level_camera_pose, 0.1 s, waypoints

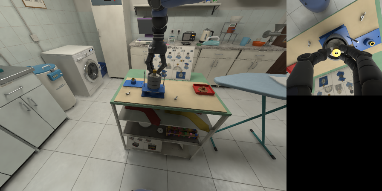R 81 269 593, 0 100 -1, -79 1 62, 21, tips 0 -20 176, 15 24 178, -15 23 179. Base. Camera 465, 0 63 78, 100 0 0
R520567398500600499421501562021t500500500i500500500m500500500 B500500500

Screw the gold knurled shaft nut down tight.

R520567398500600499403501523032t500494500i500505500m500505499
